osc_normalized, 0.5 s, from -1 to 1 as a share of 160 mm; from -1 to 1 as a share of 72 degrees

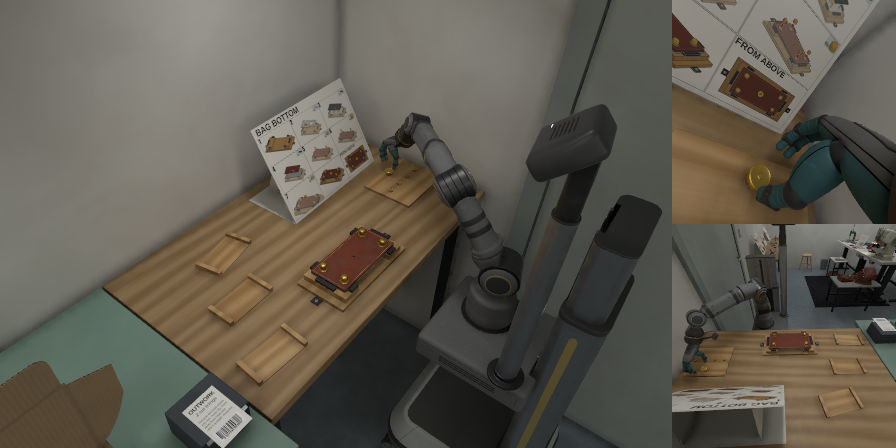R 554 -226 57, 0 0 -100, 91 -42 0, 44, tips 12 11 104, 20 68 105, 6 68 105. Base. Camera -179 1008 1006, 46 -60 -65, -79 -62 1

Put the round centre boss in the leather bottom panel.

[-0.010, 0.002, -0.062, 0.000, 0.000, 0.007, -0.10, 0.000, 0.000, 0.000, 0.000, 0.000, 0.000, 0.000, 0.000, 0.000, 0.000, 0.000, 0.000]
